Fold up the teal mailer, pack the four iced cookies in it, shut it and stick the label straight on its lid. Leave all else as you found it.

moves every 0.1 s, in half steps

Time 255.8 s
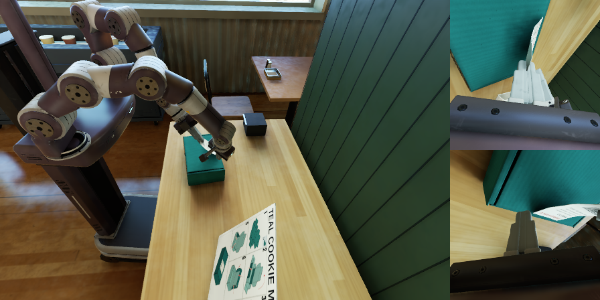C544 R500660414496591542421471553000e452561384 L478655429560577478580443518000e416548455

L462542494
L473540495
L481536495
L489520498
hold
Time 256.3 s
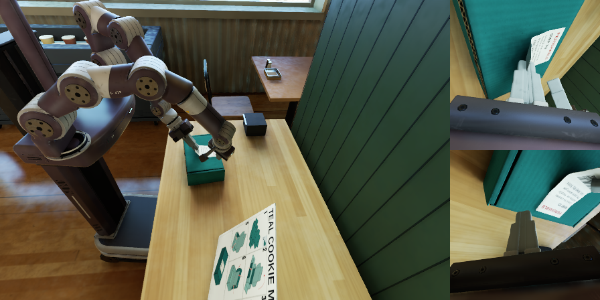C544 R500660414496591542421471553000e452561384 L473664428560577478580443518000e417554452

hold
hold
L498498500
R489502518
R473510554
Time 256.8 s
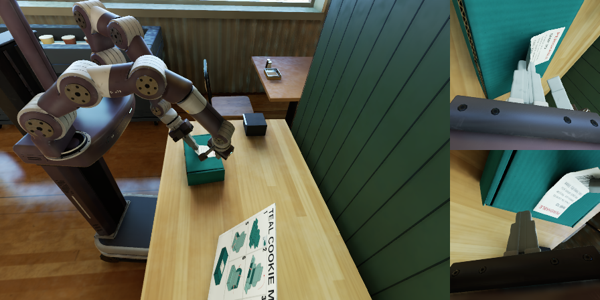C544 R498661417496590542421471553000e452560385 L473664428560577478580443518000e417554452

R463518576
R461524580
R468526560
R482526527
R495518505
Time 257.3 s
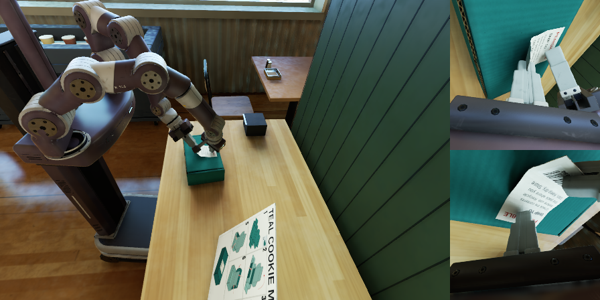C544 R491667431496591542421471554000e450563395 L473664428560577478580443518000e417554452

R500512498
hold
hold
R500508498 L498500500498500500520
hold
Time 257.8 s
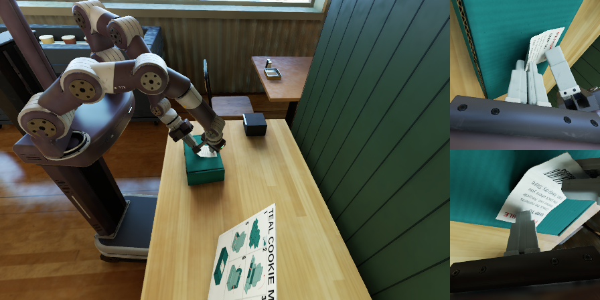C544 R491667431495590543421471553000e451563395 L473664428560577479580443518005e417554451

hold
L498496498
L489488496
L479480494
R498506498 L470474493
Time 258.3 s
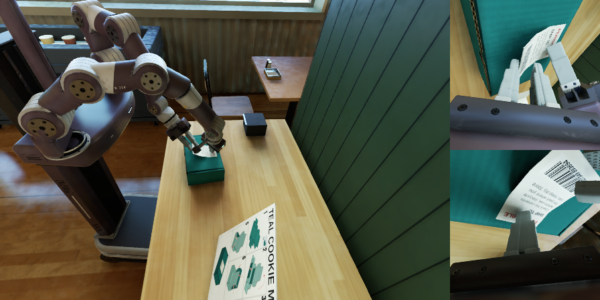C544 R492667431495590543421471553000e451563395 L470661427560577478580443518020e415552452

L466470494500500502500
L459470499500500514500
L453478510498498525500
L457504544492488526500
L465526579488476522500
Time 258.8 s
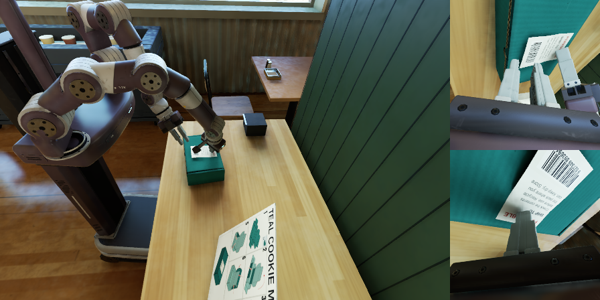C544 R492667431496590543421471553000e450563395 L459658433549584478586456525020e409544456

L465516600492464524500
L462494608501456528500
L463476612506454533500
L463468612508456535500
L463466612506458532500
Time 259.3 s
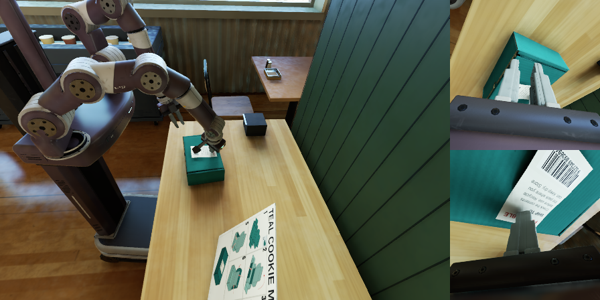C544 R492667431496590542421471553000e450563395 L450655458532594493581477554020e409535466

L465468610501462526500
L475474590488474514500
L485482564476486502500
L488488537475492496500
L491494516486496498500
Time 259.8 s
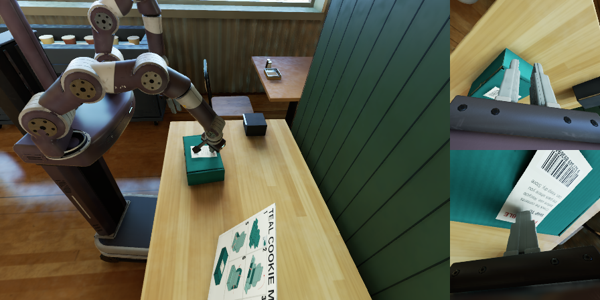C544 R492667431496591542421471554000e450563395 L443649478524596483569495572020e423524484

hold
hold
hold
L500498500
hold
R496498499
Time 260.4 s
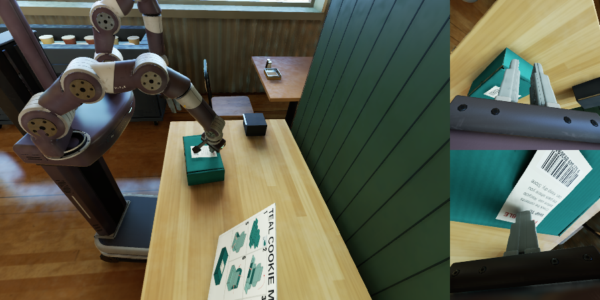C544 R492667431496591542421471554000e450563395 L443649478524596483569496572020e423524486

R489488496
R459484489
R434484483
R443496486
R470510493
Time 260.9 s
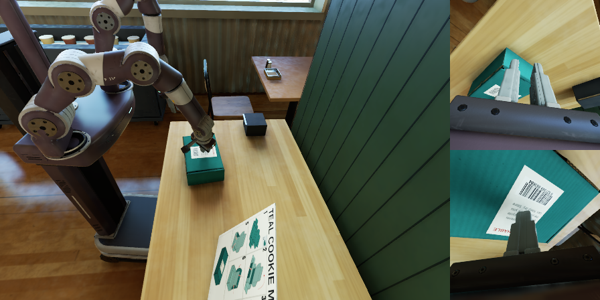C544 R481665429496591542421471554000e446556394 L443649478524596483569496572020e423524486

R491516497
R498514498
R498508498
R498508498
hold
hold
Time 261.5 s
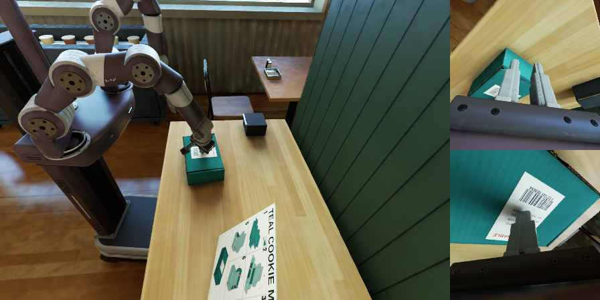C544 R481667429496590542421471553000e447557394 L443649478524596483569496572020e423524486

R495498497
R487488496
R462484490
R443486488
R454498490
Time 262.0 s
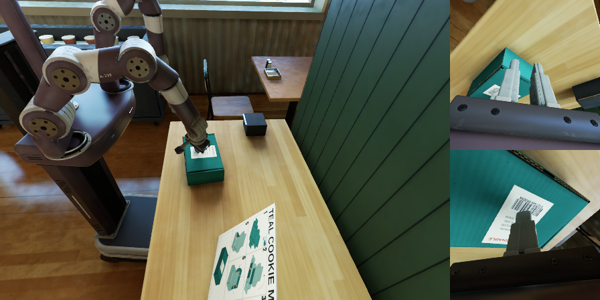C544 R476665428496590542421471554000e443553394 L444649478524596483569496572020e423524486

R477510494
R493514497
R500510498
hold
hold
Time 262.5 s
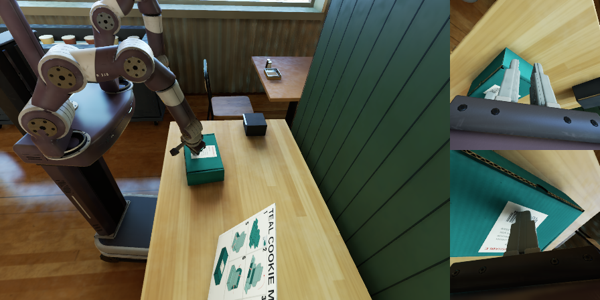C544 R471667427496590542421471554000e443554393 L443649478524596483569496572020e423524486

R499474492500502500540
R499450480
R495448446498504498500
R491462412496508499500
R488472395496510499500
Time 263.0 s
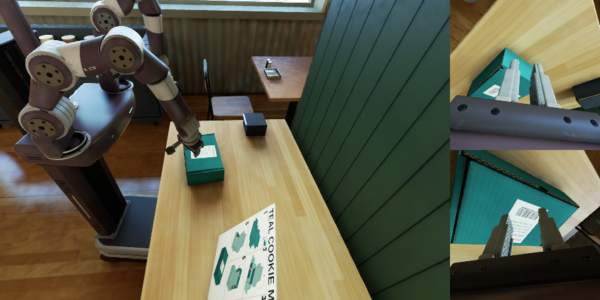C544 R471658416498591541422473557040e439545386 L443649478524596483569496572020e423524486

R488478388498510498500
R488480388495508497500
R489478390495508497500
R487478391496510499500
R487480393496510499500
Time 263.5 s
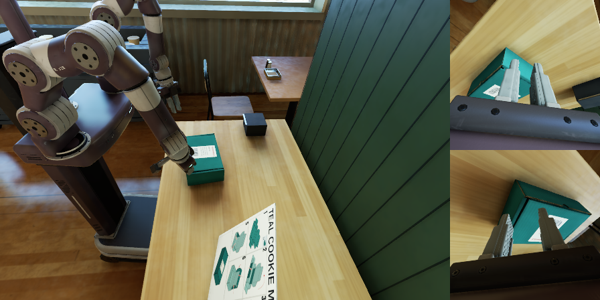C544 R468652387504592539427476564040e433538369 L443649478524596483569496572020e423524486

R489482404496508499500
R490484421496506499500
R494490452496504501500
hold
hold
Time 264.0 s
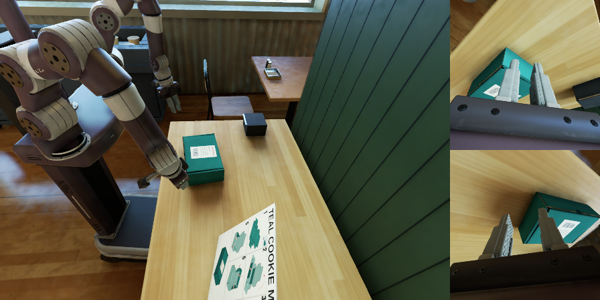C544 R466649370506593537430478568040e429536360 L443649478524596483569496572020e423524486

hold
hold
hold
hold
hold
